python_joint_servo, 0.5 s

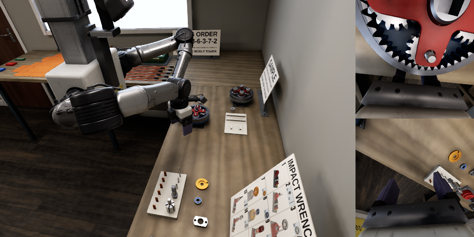R joints 123 33 -119 116 -68 71 26, 447 -129 180, 0 0 -100, 71 -70 -1, 79. L joints 103 34 -124 133 69 -65 103, 381 133 20, 18 -1 -98, -1 -100 1, 33. Torso joints 426. Base. Camera 623 -770 727, -22 76 -61, 97 22 -8
right.servo_j([2.146, 0.580, -2.077, 2.024, -1.190, 1.230, 0.460])
right.gripper.move(0.079)
left.servo_j([1.805, 0.596, -2.168, 2.322, 1.197, -1.128, 1.790])
left.gripper.move(0.033)
torso.move(0.426)
base.move(0.000, 0.000, 0.000)

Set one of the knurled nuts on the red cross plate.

left.servo_j([1.811, 0.597, -2.164, 2.326, 1.205, -1.131, 1.790])
left.gripper.move(0.014)
